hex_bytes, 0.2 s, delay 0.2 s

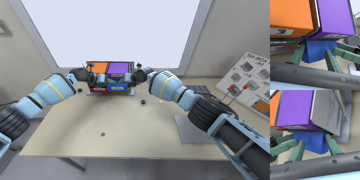R -67 458 544, -57 67 48, 82 47 32, 57. L -163 459 542, 56 67 49, 83 -44 -34, 56. Base. Head 0 44. Camera 593, 0 69 72, 100 0 0

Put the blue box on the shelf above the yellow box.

80D87A7D979F8018047FE7F477F7CD8478207EC80A800800800800800
